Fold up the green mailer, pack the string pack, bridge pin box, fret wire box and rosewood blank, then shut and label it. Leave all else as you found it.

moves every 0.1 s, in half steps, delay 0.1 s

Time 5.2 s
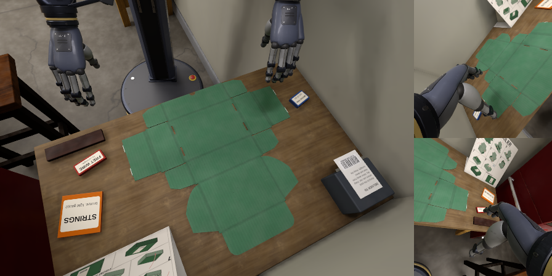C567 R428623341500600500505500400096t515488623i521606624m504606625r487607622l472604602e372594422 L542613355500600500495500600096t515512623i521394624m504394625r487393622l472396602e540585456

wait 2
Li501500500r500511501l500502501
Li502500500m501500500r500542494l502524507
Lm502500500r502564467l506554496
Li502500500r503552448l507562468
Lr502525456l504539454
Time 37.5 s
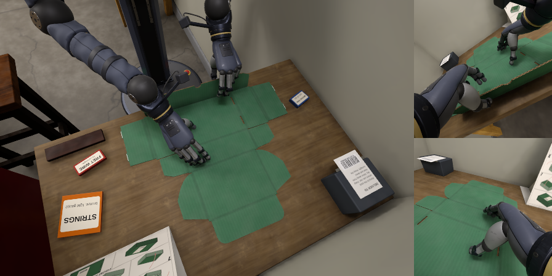C567 R498657314548587510536490407096t518492623i521606624m504606625r488607621l472603603e401608380 L513646357494597477464520591044t515483624i524424625m506424625r490460566l478461559e518616471

R498524501 L518498466513502505500
R498524504r500500501 L516500467511500505500t499498500
Rr499500501 L514504468511500505500
Rt494501500 L513508469509500503500t499496500
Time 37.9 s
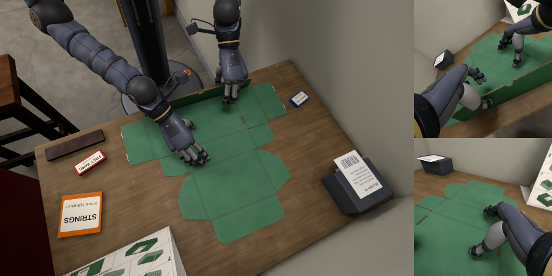C567 R498657314548587510536491407096t518492623i521606624m504606625r488607621l472603603e402608379 L516646350490599486464509593046t516486624i524424625m506424625r490460566l478461559e522615459

L512510472509500503500t499495500
L510510476507500503500t499494500
L510510479506500501500
Rt493501500 L507512483504500502500t499493500
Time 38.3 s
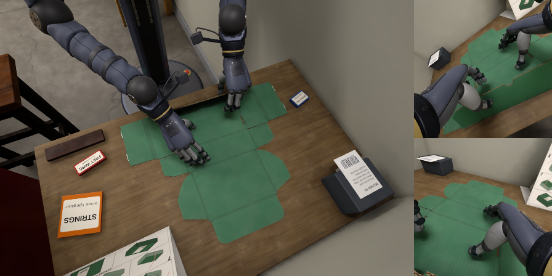C567 R498657314548587510536490407096t518492623i521606624m504606625r488607622l472603603e402608379 L518648346488599493464503593047t515486625i524424625m506424625r490460566l478461559e523614452

L506512484504500502500t499492499
Rr498499500 L506512488t499492499
L504512492t499492499
L503514493t499492499
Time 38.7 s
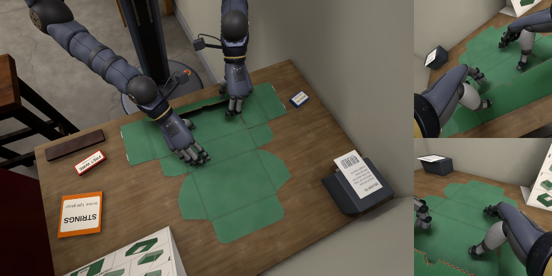C567 R498657314548587510536490407096t518492623i521606624m504606625r488607622l472603603e402608379 L518650344487599495464500593045t515484625i524424625m506424625r490460566l478461559e524613448

L503516493
L504516495
Lt500491499
hold
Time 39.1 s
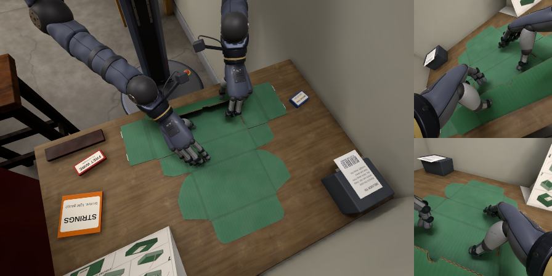C567 R498657314548587510537490407096t518492623i521606624m504606625r487608621l472603603e402607379 L518650343487599495464500593045t514485624i524424625m506424625r490460566l478461559e523613448

L504514495t500490499
hold
Lt500489499
Rr499498501
hold
Rr500498501 Lt500488499
R499526503 Lt500488500
Rt493500500 Lt500487499
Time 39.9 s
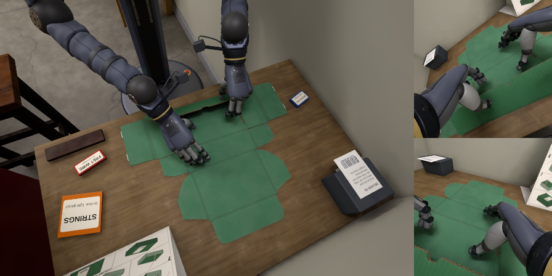C567 R498657314548587510536490407096t518492623i521606624m504606625r487607622l472603603e402608379 L518650343487599495464499593045t515485624i524424625m506424625r490460566l478461559e524613447

Rr500498501 Lt501487499
Lt501487499
Rr500497500
hold
Lt501486499
hold
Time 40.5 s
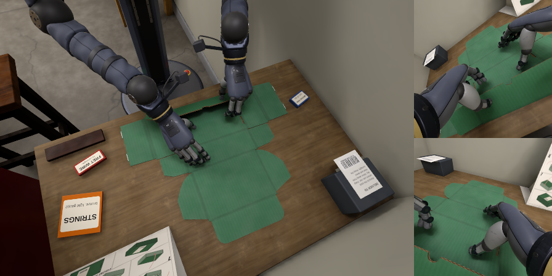C567 R498657314548587510536490407096t518493623i521606624m504606625r488606621l472603603e402608379 L518650343487599496464499593044t515484625i524424625m506424625r490460566l478461559e524613447

hold
Lt501486498
Rt493500499r499499501
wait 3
Lt501486498
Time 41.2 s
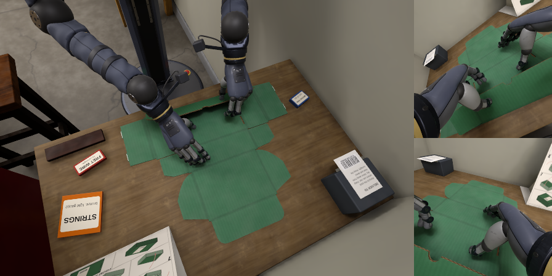C567 R498657315548587509536490407096t518493623i521606624m504606625r488606622l472603603e402608379 L518650344487599496464499593044t515483624i524424625m506424625r490460566l478461559e524613447

hold
Rr500499500
Lt502486497
hold
hold
Rr499500500
hold
hold
hold
Lt502485498
hold
hold
Rr500500501 Lt501485499
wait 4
Rr499500500
hold
Rr499500499
Rt494500500 Lt502485498
hold
hold
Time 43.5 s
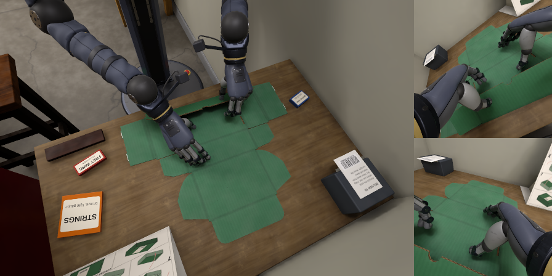C567 R498657315548587510536490407096t518493623i521606624m504606625r487607621l472603603e402608379 L518650344487599496464499593043t515483625i524424625m506424625r490460566l478461559e524613447

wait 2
L502506496t502485497
L502500499
Rr500499501 L499494503496500498500
L498490508494500499500t501489498
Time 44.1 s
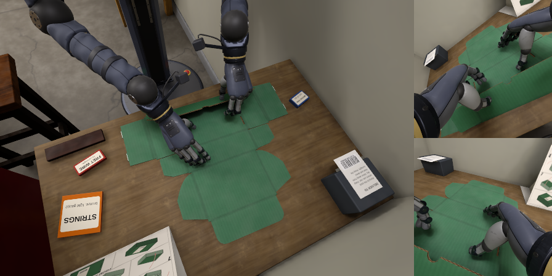C567 R498657314548587510536491407096t518492623i521606624m504606625r487607621l472603603e402608379 L518650344487599495464500593038t516477624i524424625m506424625r490460566l478461559e524613448

L494488516493500497500t501494499
Rt493501500 L491488523492500496500t500498500
R498524504 L489490527491500497500t499501500
R498522504r499499500 L489496530488500496500t499504501e499504547
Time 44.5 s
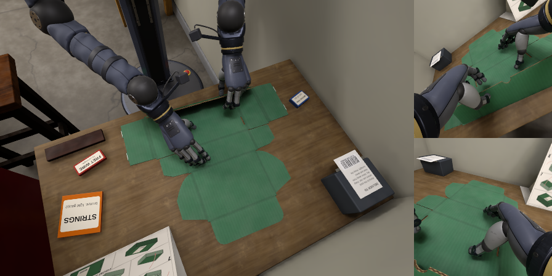C567 R498657314548587509536490407096t518492623i521606624m504606625r488607622l472603603e402608379 L517646348489599490464506593032t516471623i524424625m506424625r490460566l478461559e523614453

R498518504 L489502530487500495500t499506501
R498514504 L487504531487500495500t499506501
R498512504t493501500 L487508531485500496500t499506501
R498510504 L489510530485500496500t500505501
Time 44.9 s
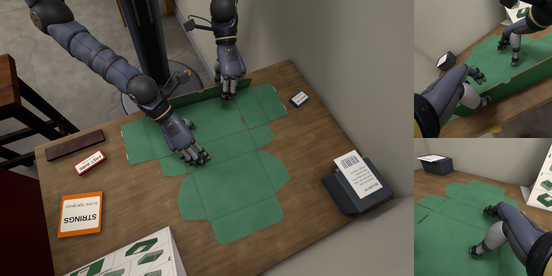C567 R498657314547587510536491407096t518492623i521606624m504606625r487607621l472603603e402608380 L514646355493598480465517592038t515478624i524424625m506424625r490460566l478461559e522615464

Rr500498501 L494506519491500497500
Rr500499500 Lt500502500
Rr500501500
hold
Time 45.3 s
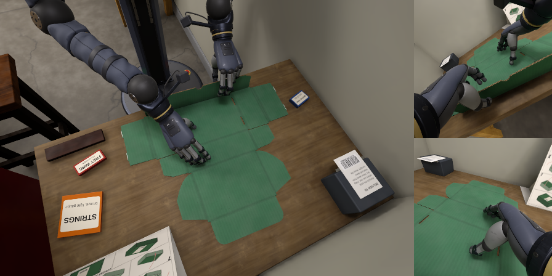C567 R498656315548587509536490407096t517493623i521606624m504606625r487606622l472603603e401608380 L513647358495596474465523591043t515482625i524424625m506424625r490460566l478461559e519615472

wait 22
Rt495499499
hold
hold
Rt495500500
hold
hold
hold
hold
hold
hold
hold
hold
hold
hold
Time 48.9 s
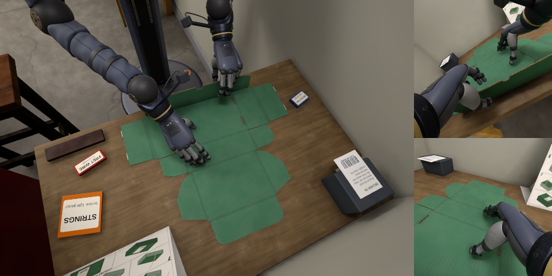C567 R498656315548587510536490407096t517493623i521606624m504606625r487607622l472603603e401608380 L513647358495596474465522591043t515482624i524424625m506424625r490460566l478461559e519615472

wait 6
Rt496499499
hold
hold
hold
hold
R497492499500504500500t495500500 L492500498502504511500t500499500
R498472497500508500500 L481500496506506520500t500493499i500503499m500503499
R499454491497512499500t499498501 L471498493505504518500t500496500i500503500m500503500
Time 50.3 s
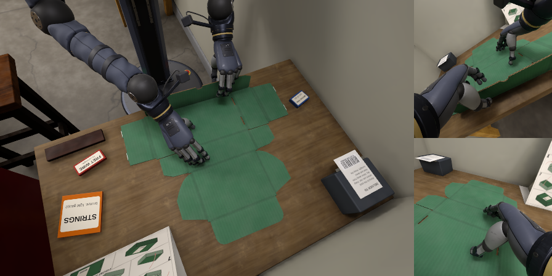C567 R497655314548588509534491406096t514492622i521606624m504606625r487607622l472603603e401608380 L512647358489596476466519592043t515482624i524424625m506424625r490460566l478461559e520615472

R494448485496512505500t502496501e502498496 L460498491502502511500t500496500i500504500m500504500
R473440460495514518500e493478461 L447500486i500503501m500504501
R452436434493516532500t502498500e496464442 L442500479t500495499i500502500m500502500
R454448415491518536500e517460440 L459500482t501482496i499508499m500508498r500499498l501499498
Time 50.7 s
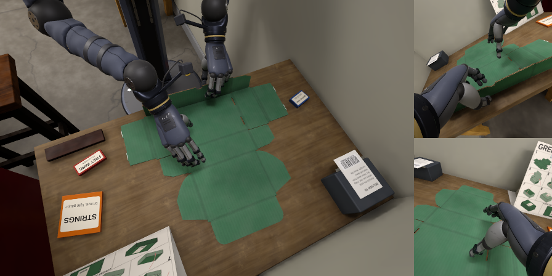C567 R493643308540592501525490404096t515488623i521606624m504606625r487607622l472603603e401607378 L502647355482596478466515593033t515477624i524428625m506429625r490460566l478461559e517616468

R469468410491518533500 L476500490t500497500i500505500m500505500r501500500l501500500
R494486410491520526500 L464502486t500500501i500504500r500500501e500502478
R513500413491520516500 L437502475t500501501i500501500m500501500r500500501e504498461
R524512425494518509500 L418502469t502483495i499509498m499508497r500500498l500499498e502498447
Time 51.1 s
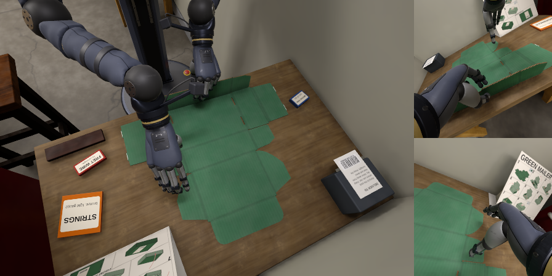C567 R488638288519598491513489402096t515488623i521606624m504607625r487607622l472603603e408598367 L493647352483596478466515593022t515471624i523434625m506434625r490460566l479461559e513617464

R523516442496514505500 L415502469t500497500i500504500m500504500r500500501l500500501e501496441
R516512470497508502500 L442504479t499500501r500500501l500500501e505496458
L474502491t499511503i501501501m500501502e509494477
Li500503501m500503501e514496488
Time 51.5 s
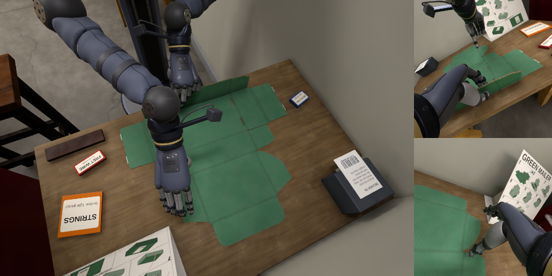C567 R491640277515598488505487401096t515488623i521606624m504607625r487607622l472603603e422588362 L478648346483596478466515593012t515465623i523438625m506438625r490460566l479461560e514616453

L500502500i500504500m500504500
Li500505500m500505500e511498498
Li500506500m500505500
L500502500i500505500m500505500
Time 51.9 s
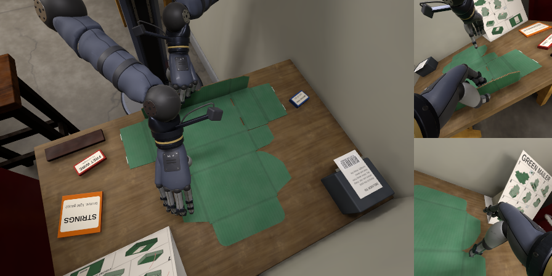C567 R491640278515598487505486401096t515488623i521606624m504607625r487607622l472603603e422589362 L478648346483596478466515593013t515471624i524443626m506443625r490460566l479461560e516616451

R500500500 Li500506500m500505500
L498498504t501490498i499504498m500504498r500500499l500500499
L496494508499500503500t502478493i498509495m499508495r500500497l500500497
L490484517501500504500t503466486i496515492m499514491l501500497
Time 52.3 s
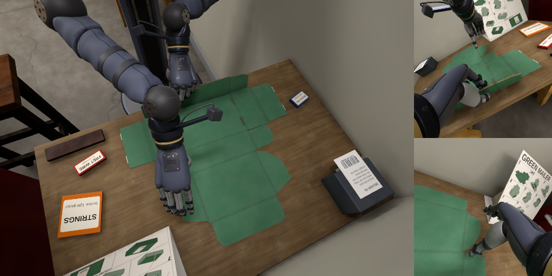C567 R491640278515598487505486401096t515488623i521606624m504607625r487607622l472603603e422588362 L478648346482596478466515593002t516467624i523450625m506449624r490460566l478461559e516616451

L487474526503502508500t504466484i496517492m499515491r500500497
L482468534502502511500t504468484r500500497l501499497
L481464535502500511500i496517491m500515491
L481466532502500511500i496518491r500500497
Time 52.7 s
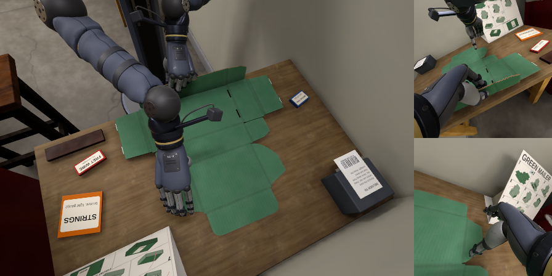C567 R491640277515598487505486401096t515488623i521606624m504607625r487607622l472603603e422588362 L474642352476595479465512593000t515462623i522450625m505450624r490460562l479460556e516616454

L482470527501500509500r500500497l500500498
L484472523501500509500
L485472520503500508500r500499497l500500498e501500504
L485472517503498508500e513496494
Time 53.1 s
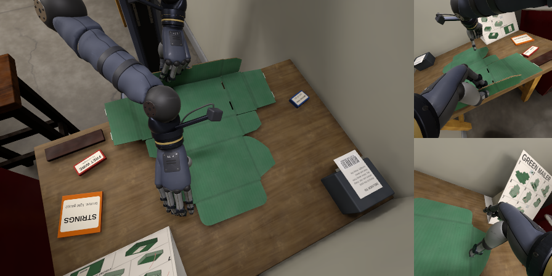C567 R491640277515598487505486401096t515488623i521606624m504607625r487607622l472603603e422588362 L470635358470593480464509593000t516462623i524451625m506450624r490460559l479460553e515617458

L485472517502498506500e520494491
L485474517502500506500r500499499l500499499e513498494
L486474515500500507500e499502498
L491484508e496502501
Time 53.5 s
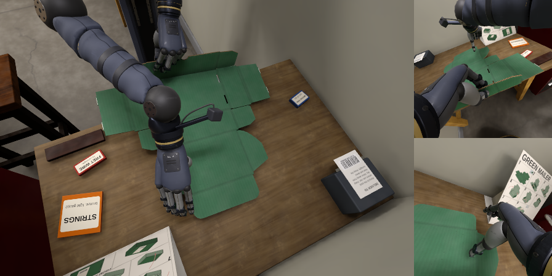C567 R491640278515598487505486401096t515488623i521606624m504607625r487607622l472603603e422588362 L467630362465592481463506593000t516462623i524451625m506450624r490459557l478459552e518616457

L497494502501500502500r499499499l500499499e497500499
Le499500498
hold
hold
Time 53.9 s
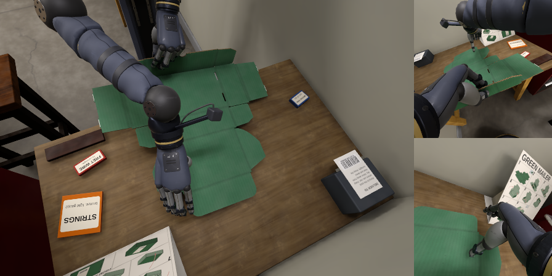C567 R491640277515598487505486401096t515488623i521606624m504607625r487607622l472603603e422588362 L466628363464591481463505593000t516462623i524451625m506450624r490458556l478458551e517616457

Rt517511503i501507497m500503500
Rt546536498i502518491m500514497r500507497l499503498
Rt559567481i504531480m500527492r498517493l496506497
Rt540587460i505529478m500538482r497524488l492513490
Rt500583454r496525484l489520483
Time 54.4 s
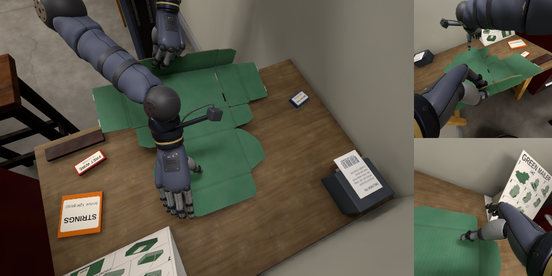C567 R491640278515598487505486401088t559519621i523624615m504621622r487614619l472604603e422589362 L466628362464591481463505593000t516462623i524451625m506450624r490458556l478458551e517616457

Rt482553468m501517487r497517487l492514487
Rt483522487i500503496r498513488
Rt490507498i499496503m500499500r499506494l498503496
Rt498500500i498471513m500480511r501493505l499501498
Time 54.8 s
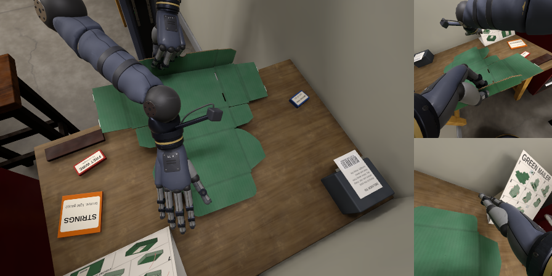C567 R491640278515598487505486401031t562600576i527642599m505650605r483640602l462619590e422588362 L466628362464591481463505593000t516462623i524451625m506450624r490458556l478458551e517616457

Rt502497502i497451509m500455514r503467515l502485508
Rt505495504i498450500m500444505r504448510l505464508
Rt503496503i499468491m500458495r503449498l506454500 Li494518490
Rt501497503m500478493r501469493l504468494
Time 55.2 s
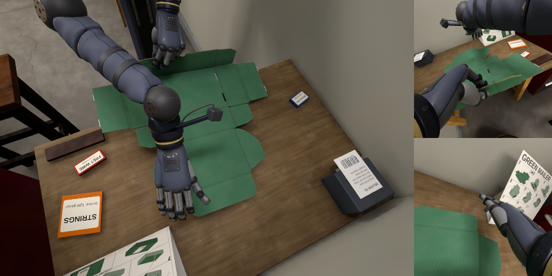C567 R491640278515598487505486401000t563598578i523594612m505607619r485611614l464603599e422589362 L466628362464591481463505593000t516462623i524451625m506450624r490458556l478458551e517616457

Rt501499501m500492496
Rt501498501r500496498l501495497
R497502499t501499499i500493495m500492495r501492494l501492494
R486514490t500500499m500493495
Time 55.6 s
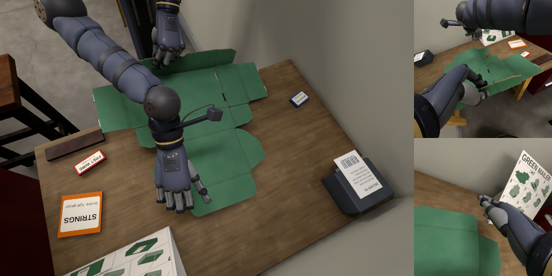C567 R491640278515598487505486401000t564596580i523581605m505585611r486580607l468570593e422589362 L466628362464591481463505593000t516463623i523451625m506450624r490458556l478458551e517616457

R474526479t498501499i499494496m500493496r501494496
R469532476t496502499i499495498m500495497r500495498l500497498
R471532479t501500500i500498500m500497500r500497500l500498500
R478532486t502499500i500499501
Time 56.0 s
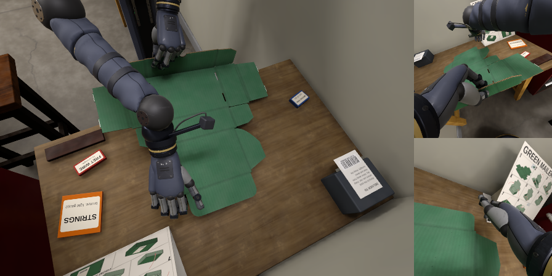C567 R487645274515598487506486401000t563596579i523573600m505576606r487572601l469563587e421588361 L466628362464591481463505593000t516463623i523451625m506450624r490458556l478458551e517616457

R484534491
R491538497
R494540499
R498542504
